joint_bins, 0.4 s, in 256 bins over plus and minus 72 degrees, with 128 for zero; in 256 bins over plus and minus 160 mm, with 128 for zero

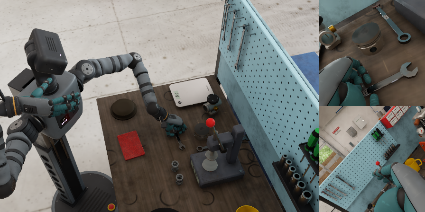R joints 111 54 -20 115 107 -87 121, 258 -94 636, 6 98 -18, 100 -7 -4, 96, tips 15 -12 123, 21 106 124, 4 106 125, -13 107 122, -28 104 102. L joints 49 66 -79 104 27 -64 111, 459 321 -3, 14 -16 -98, -65 -76 3, 12, tips 18 -28 107, 17 -66 107, 6 -43 74, -10 -40 66, -21 -39 59. Torso joints 808. Camera 921 -593 1481, -33 54 -77, 86 50 -2

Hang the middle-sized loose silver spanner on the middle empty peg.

128 128 128 128 128 128 128 255 128 128 128 128 128 128 128 128 128 128 128 128 128 128 128 127 128 128 127 127 129 128 25 127 126 127 128 130 128 128 128 128 128 128 128 128 128 128 128
